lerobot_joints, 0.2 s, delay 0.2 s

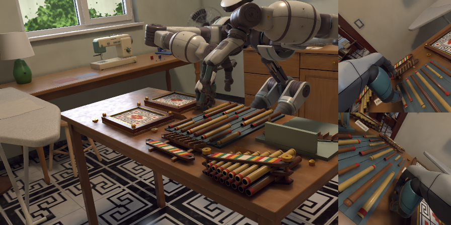R joints 138 9 -101 110 57 -78 93, 651 231 805, 1 0 -100, 97 26 1, 2, tips 24 41 133, 27 73 135, 9 54 86. L joints 148 71 -96 93 83 -67 23, 817 507 977, 0 0 -100, -100 -1 0, 58, tips 22 -19 153, 30 -97 155, 6 -97 155. Torso joints 236. Base. Camera 1543 1336 1265, -50 -81 -31, -82 56 -10
{"right_j1.pos": 137.6, "right_j2.pos": 9.0, "right_j3.pos": -100.7, "right_j4.pos": 110.4, "right_j5.pos": 57.1, "right_j6.pos": -77.7, "right_j7.pos": 93.3, "right_grip.pos": 1, "right_thumb_x.pos": 23.9, "right_thumb_y.pos": 41.2, "right_thumb_z.pos": 133.1, "right_index_x.pos": 26.8, "right_index_y.pos": 72.9, "right_index_z.pos": 135.4, "right_middle_x.pos": 8.6, "right_middle_y.pos": 53.7, "right_middle_z.pos": 85.9, "left_j1.pos": 148.2, "left_j2.pos": 71.4, "left_j3.pos": -96.4, "left_j4.pos": 92.7, "left_j5.pos": 82.7, "left_j6.pos": -67.5, "left_j7.pos": 23.5, "left_grip.pos": 49, "left_thumb_x.pos": 21.6, "left_thumb_y.pos": -18.6, "left_thumb_z.pos": 153.5, "left_index_x.pos": 29.9, "left_index_y.pos": -97.1, "left_index_z.pos": 154.8, "left_middle_x.pos": 6.2, "left_middle_y.pos": -96.7, "left_middle_z.pos": 154.7, "t1.pos": 236.1, "forward.pos": 0.0, "left.pos": 0.0, "turn_left.pos": 0.0}

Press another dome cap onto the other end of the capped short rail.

{"right_j1.pos": 141.0, "right_j2.pos": 16.0, "right_j3.pos": -98.8, "right_j4.pos": 115.7, "right_j5.pos": 60.7, "right_j6.pos": -74.3, "right_j7.pos": 85.7, "right_grip.pos": 0, "right_thumb_x.pos": 24.9, "right_thumb_y.pos": 45.2, "right_thumb_z.pos": 132.1, "right_index_x.pos": 27.8, "right_index_y.pos": 68.9, "right_index_z.pos": 134.4, "right_middle_x.pos": 8.6, "right_middle_y.pos": 54.7, "right_middle_z.pos": 81.7, "left_j1.pos": 148.4, "left_j2.pos": 71.3, "left_j3.pos": -96.3, "left_j4.pos": 92.7, "left_j5.pos": 82.7, "left_j6.pos": -67.7, "left_j7.pos": 23.6, "left_grip.pos": 49, "left_thumb_x.pos": 21.5, "left_thumb_y.pos": -18.9, "left_thumb_z.pos": 153.4, "left_index_x.pos": 30.0, "left_index_y.pos": -96.9, "left_index_z.pos": 154.8, "left_middle_x.pos": 6.2, "left_middle_y.pos": -96.6, "left_middle_z.pos": 154.8, "t1.pos": 234.2, "forward.pos": 0.1, "left.pos": 0.0, "turn_left.pos": 0.0}
